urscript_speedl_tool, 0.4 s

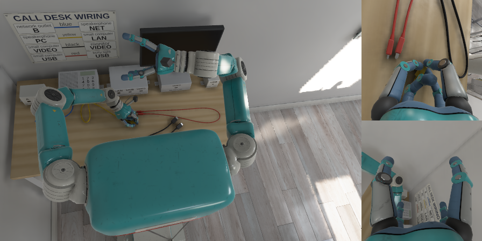R -58 566 467, -100 7 6, 6 4 100, 126, tips 0 -73 123, 72 0 123, 0 72 123, -72 0 123. L -61 1183 561, 60 77 -21, 73 -64 -26, 0, tips 0 14 122, 5 0 120, 0 17 79, -15 0 123. Base. Camera 1196, 13 89 44, 99 -15 0

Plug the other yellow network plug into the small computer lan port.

speedl(in_tool([0.000, 0.000, 0.000, 0.00, 0.00, 0.00]), a=5) # right
rq_move(0) # right
set_thumb([0.000, 0.000, 0.000]) # right
set_index([0.000, 0.000, 0.000]) # right
set_middle([0.000, 0.000, 0.000]) # right
set_ring([0.000, 0.000, 0.000]) # right
speedl(in_tool([0.001, 0.006, -0.007, 0.00, 0.00, 0.00]), a=5) # left
rq_move(255) # left
set_thumb([0.000, -0.002, 0.002]) # left
set_index([0.000, 0.000, 0.000]) # left
set_middle([0.000, 0.000, 0.000]) # left
set_ring([0.000, 0.000, 0.000]) # left
set_base([0.000, 0.000, 0.000])
